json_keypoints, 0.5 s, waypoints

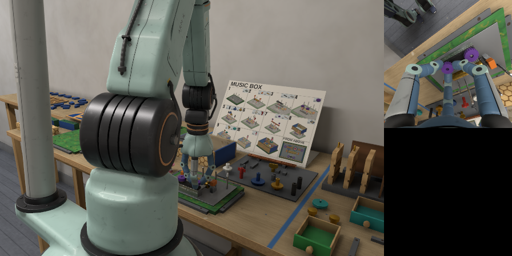R 328 131 60, 0 1 -100, 88 48 0, 19, tips 0 -19 146, 14 9 145, -14 8 146. Base. Camera -289 -337 466, 75 59 -30, 62 -78 1
{"arm": {"points": [328.6, 130.0, 180.4, 311.4, 121.4, 60.4, 345.2, 140.0, 60.4], "thumb": [0.0, -18.8, 146.1], "index": [14.1, 9.2, 145.4], "middle": [-13.9, 8.3, 146.1]}, "base": [0.0, 0.0, 0.000]}

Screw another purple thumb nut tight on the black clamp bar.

{"arm": {"points": [328.3, 129.9, 181.2, 317.8, 138.2, 61.3, 337.2, 122.8, 61.1], "thumb": [0.0, -1.9, 137.7], "index": [-2.8, -2.9, 134.4], "middle": [6.1, -3.3, 133.7]}, "base": [0.0, -0.2, 0.000]}
